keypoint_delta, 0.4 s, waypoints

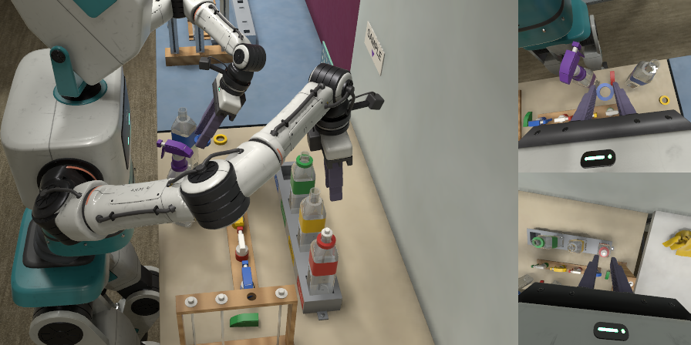R 167 872 885, 12 99 2, 13 0 -99, 28. L -128 1012 1206, -47 88 -6, -12 1 99, 40. Base. Camera 1241, 1 68 73, 100 -2 0

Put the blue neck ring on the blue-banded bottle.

R500500500 L450464566529498544479500566 B500500500
